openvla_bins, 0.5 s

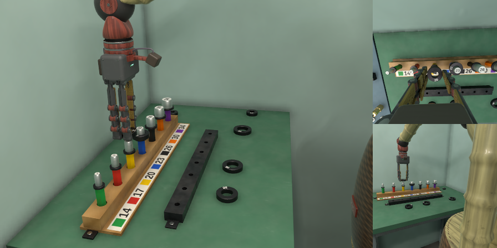R -141 7 805, 2 92 40, 25 -39 89, 43. Camera 1268, -3 -92 -40

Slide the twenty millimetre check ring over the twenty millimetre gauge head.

128 152 137 128 129 126 71
